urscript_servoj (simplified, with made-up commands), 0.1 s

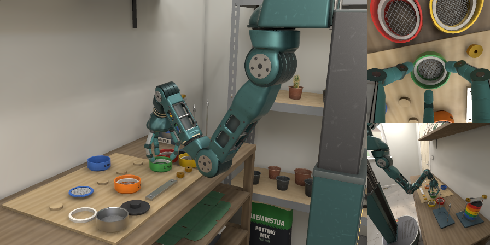R joints 13 23 117 -18 -104 -162, 484 -124 61, 0 0 -100, -76 65 0, 65, tips 0 -40 153, 36 21 152, -36 21 152. Torso joints 637. Base. Camera -184 979 509, 45 -86 -25, -88 -47 2
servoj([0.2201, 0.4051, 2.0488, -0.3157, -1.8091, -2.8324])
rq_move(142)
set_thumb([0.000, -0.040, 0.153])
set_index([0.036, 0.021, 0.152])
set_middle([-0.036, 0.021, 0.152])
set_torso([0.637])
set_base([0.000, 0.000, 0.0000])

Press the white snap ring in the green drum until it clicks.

servoj([0.2257, 0.4117, 2.0363, -0.3116, -1.8021, -2.8338])
rq_move(172)
set_thumb([0.000, -0.034, 0.153])
set_index([0.026, 0.015, 0.152])
set_middle([-0.026, 0.015, 0.152])
